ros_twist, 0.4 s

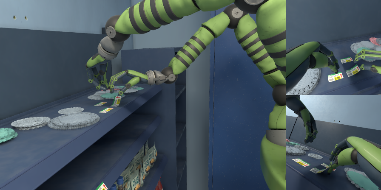R 749 -12 1188, 59 51 -63, 65 18 74, 25, tips 15 21 147, 23 61 144, 6 61 144. L 733 108 1243, 2 -46 -89, -100 0 -2, 0, tips 15 -39 145, 25 -47 145, 5 -45 144. Camera 333 903 1382, 31 -93 -20, -95 -30 -4

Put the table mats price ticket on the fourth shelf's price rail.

right_twist: {linear: {x: -0.005, y: 0.012, z: -0.004}, angular: {x: -0.37, y: -0.10, z: 0.61}}
right_gripper: {position: 0.025}
right_thumb: {thumb_x: 0.000, thumb_y: 0.000, thumb_z: 0.000}
right_index: {index_x: 0.000, index_y: 0.000, index_z: 0.000}
right_middle: {middle_x: 0.000, middle_y: 0.000, middle_z: 0.000}
left_twist: {linear: {x: 0.000, y: 0.000, z: 0.000}, angular: {x: 0.00, y: 0.00, z: 0.00}}
left_gripper: {position: 0.000}
left_thumb: {thumb_x: 0.000, thumb_y: 0.000, thumb_z: 0.000}
left_index: {index_x: 0.000, index_y: 0.000, index_z: 0.000}
left_middle: {middle_x: 0.000, middle_y: 0.000, middle_z: 0.000}
